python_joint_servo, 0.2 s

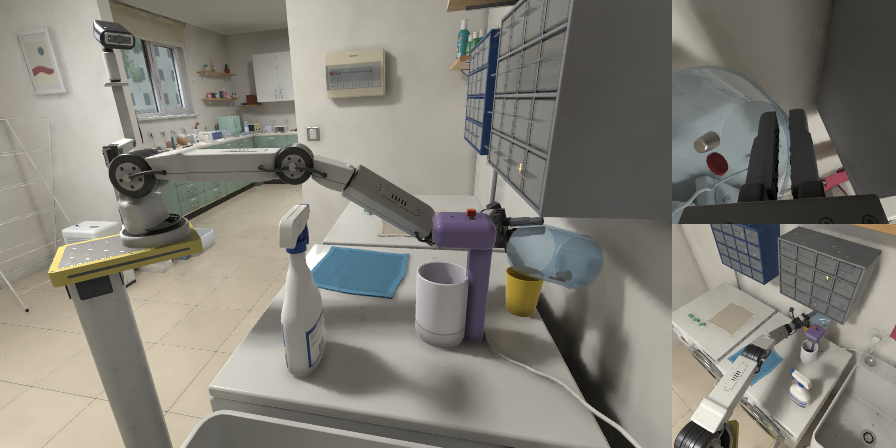R joints 31 85 39 43 -60 57, 705 -492 191, 35 -91 24, -14 21 97, 7. Camera 92 -811 424, 48 81 -33, 85 -52 -5
arm.servo_j([0.545, 1.477, 0.682, 0.759, -1.047, 0.992])
arm.gripper.move(0.007)

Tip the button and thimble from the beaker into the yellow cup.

arm.servo_j([0.540, 1.503, 0.653, 0.727, -1.074, 0.968])
arm.gripper.move(0.000)
